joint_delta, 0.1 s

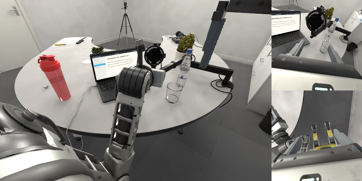R joints 132 9 -91 85 -49 98 -101, 340 28 383, 0 0 -100, 0 -100 0, 110. L joints 17 -7 -2 141 -25 -90 4, 461 271 242, 87 33 -38, 35 -94 0, 80. Torso joints 335. Camera 107 55 472, 61 50 -61, 64 -77 0

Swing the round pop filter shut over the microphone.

L498507488508496489509500
